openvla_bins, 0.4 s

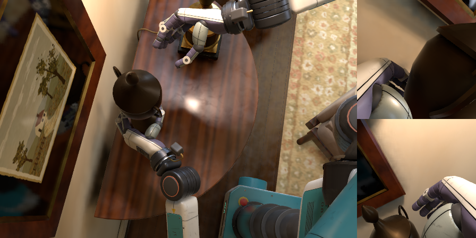R -19 -142 714, -58 73 35, -70 -67 25, 50, tips 15 15 122, 21 80 123, 3 80 122, -12 80 120, -28 82 106. L -96 -26 863, 2 -85 52, 100 2 0, 75, tips 15 -3 122, 21 -96 121, 4 -90 123, -13 -88 120, -28 -89 104. Camera 1791, 0 -27 -96

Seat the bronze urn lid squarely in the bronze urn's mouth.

134 127 129 128 128 128 138 128 128 128 128 128 128 128 128 128 128 128 128 128 128 128 126 179 114 128 128 128 255 128 136 128 128 123 127 128 119 128 128 118 128 128 120 124
